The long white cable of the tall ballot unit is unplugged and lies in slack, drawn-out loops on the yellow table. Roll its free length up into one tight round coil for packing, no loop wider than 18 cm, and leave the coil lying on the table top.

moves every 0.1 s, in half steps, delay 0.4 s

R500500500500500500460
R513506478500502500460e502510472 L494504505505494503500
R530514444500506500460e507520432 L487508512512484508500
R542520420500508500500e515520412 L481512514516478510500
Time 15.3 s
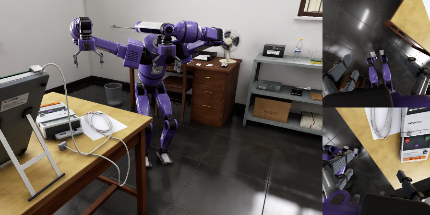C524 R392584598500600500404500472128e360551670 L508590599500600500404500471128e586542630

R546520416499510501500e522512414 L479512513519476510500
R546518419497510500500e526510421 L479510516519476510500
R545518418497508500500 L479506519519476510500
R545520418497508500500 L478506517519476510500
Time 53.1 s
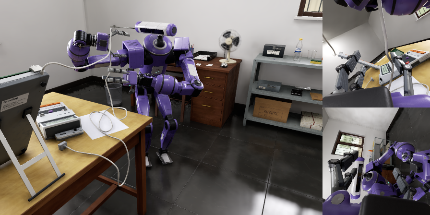C524 R450550594594517528483598495108e365588640 L425590570415477453448537577097e557623622

hold
hold
hold
hold
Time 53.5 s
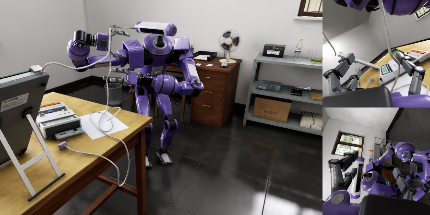C524 R450551594594517528483598495108e365588640 L425590570415477453448537577115e557623622

L482496510506502510500
L463492519511502522500
L453488520513502523500
L455488513510502520500
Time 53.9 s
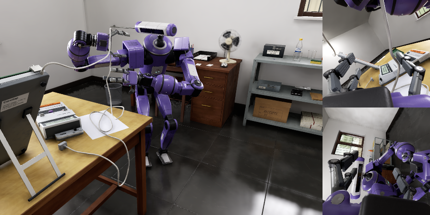C524 R450550594594517528483598495108e365588640 L425590570415477453448537577115e557623622

L454486506508502515500
L452486497505502509500
L450484488
L454484484
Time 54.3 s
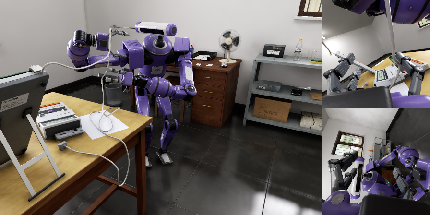C524 R450550594594518528483598495108e365588640 L417588573418469452445524580115e546633627

L472490490
hold
hold
L501500501500500500460
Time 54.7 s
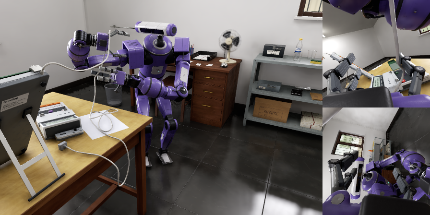C524 R450550594594518528483598495108e365588640 L407585571419466453445518581115e532636629

L499500501500500500460
L500500500500500500460
hold
hold
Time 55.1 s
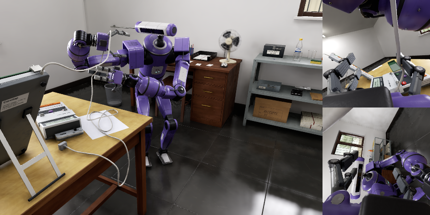C524 R450550594594518528483598495108e365588640 L405584571419466452445518581115e528635629

L500498500500500500460
L500500500500500500460
L500500500500500500460
L500500500500500500460
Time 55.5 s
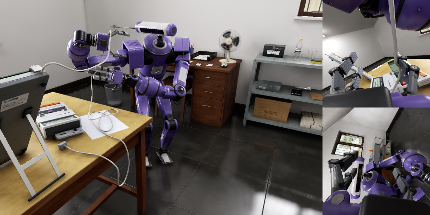C524 R450550594594518528483598495108e365588640 L405584571419466452445518581096e528635629

L499500501500500500460
L499500501500500500460
L500500500500500500460
L501500499500500500464
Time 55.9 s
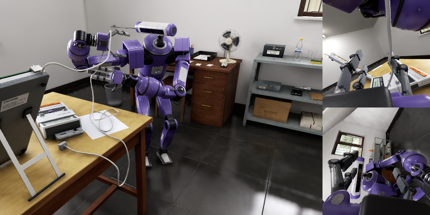C524 R450550594594518528483598495108e365588640 L405584571419466452445519581073e528635629

hold
hold
hold
hold
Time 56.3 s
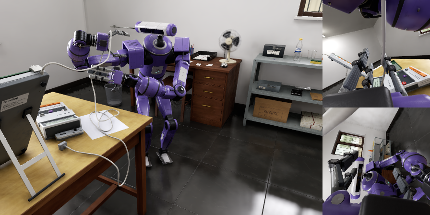C524 R450550594594518528483598495108e365588640 L405584571419466452445518581035e528635629

L500500500
hold
hold
hold
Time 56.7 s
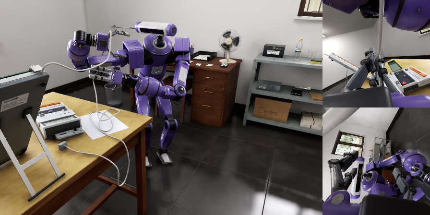C524 R450551594594517528483598495108e365588640 L405584571419466452445518581000e528634629

hold
hold
hold
hold
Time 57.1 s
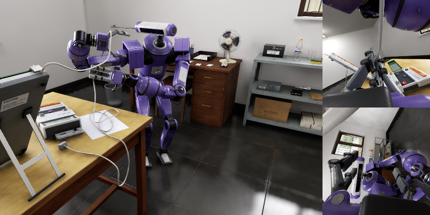C524 R450550594594517528483598495108e365588640 L405584571419466452445518581000e528634629

hold
hold
hold
hold
